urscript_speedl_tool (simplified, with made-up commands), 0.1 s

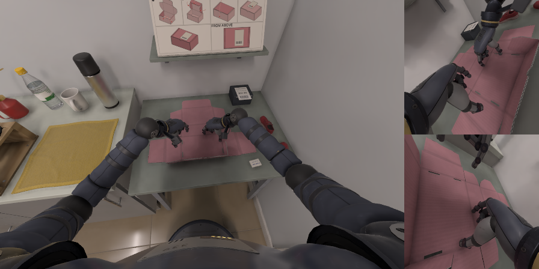R 51 655 470, -1 100 1, -88 -1 48, 54, tips 16 -3 124, 15 90 126, 6 44 74, -10 40 66, -22 39 60. L -95 572 402, 9 99 5, -51 9 -86, 53, tips 15 -1 124, 15 -93 125, 6 -44 74, -10 -40 66, -21 -39 59. Base. Head -3 54. Camera 671, 0 81 59, 100 0 0

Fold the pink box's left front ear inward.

right: speedl(in_tool([0.002, 0.000, 0.005, 0.00, 0.00, 0.00]), a=5)
right: rq_move(117)
right: set_thumb([0.000, 0.000, 0.000])
right: set_index([0.000, 0.000, 0.000])
right: set_middle([0.000, 0.000, 0.000])
right: set_ring([0.000, 0.000, 0.000])
right: set_little([0.000, 0.000, 0.000])
left: speedl(in_tool([-0.005, 0.108, -0.052, 0.23, 0.11, -0.65]), a=5)
left: rq_move(114)
left: set_thumb([0.000, 0.000, 0.000])
left: set_index([0.000, 0.000, 0.000])
left: set_middle([0.000, 0.000, 0.000])
left: set_ring([0.000, 0.000, 0.000])
left: set_little([0.000, 0.000, 0.000])
set_base([0.000, 0.000, 0.00])
set_head([0.00, 0.00])
